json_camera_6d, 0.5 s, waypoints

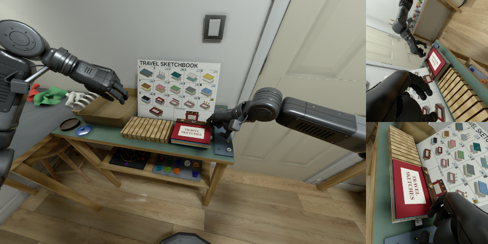R 144 45 515, 2 72 70, -65 -52 55, 15, tips 17 26 106, 17 69 108, 6 43 74, -10 40 66, -21 39 59. L -239 -82 437, 10 37 92, -98 -12 15, 30, tips 15 -24 124, 24 -69 125, 6 -69 125, -10 -40 66, -22 -39 59. Base. Head 4 33. Camera 1257, -1 -73 -68
{"right": {"position": [0.144, 0.045, 0.515], "rotation": [-0.759, 0.464, -0.457, -0.651, -0.522, 0.551], "gripper": 0.015, "thumb": [0.017, 0.026, 0.106], "index": [0.017, 0.069, 0.108], "middle": [0.006, 0.043, 0.074], "ring": [-0.010, 0.040, 0.066], "little": [-0.021, 0.039, 0.059]}, "left": {"position": [-0.239, -0.082, 0.437], "rotation": [-0.163, 0.920, -0.356, -0.982, -0.117, 0.149], "gripper": 0.030, "thumb": [0.015, -0.024, 0.124], "index": [0.024, -0.069, 0.125], "middle": [0.006, -0.069, 0.125], "ring": [-0.010, -0.040, 0.066], "little": [-0.022, -0.039, 0.059]}, "base": [0.000, 0.000, 0.000], "head": [0.068, 0.571]}

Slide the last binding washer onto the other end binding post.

{"right": {"position": [0.197, 0.104, 0.510], "rotation": [-0.524, 0.587, -0.617, -0.852, -0.351, 0.389], "gripper": 0.015, "thumb": [0.017, 0.025, 0.106], "index": [0.017, 0.069, 0.108], "middle": [0.006, 0.043, 0.074], "ring": [-0.010, 0.040, 0.066], "little": [-0.021, 0.039, 0.059]}, "left": {"position": [-0.238, -0.082, 0.437], "rotation": [-0.164, 0.920, -0.356, -0.982, -0.118, 0.148], "gripper": 0.030, "thumb": [0.015, -0.024, 0.124], "index": [0.023, -0.069, 0.125], "middle": [0.006, -0.069, 0.125], "ring": [-0.010, -0.040, 0.065], "little": [-0.021, -0.039, 0.059]}, "base": [0.000, 0.000, 0.000], "head": [0.068, 0.572]}
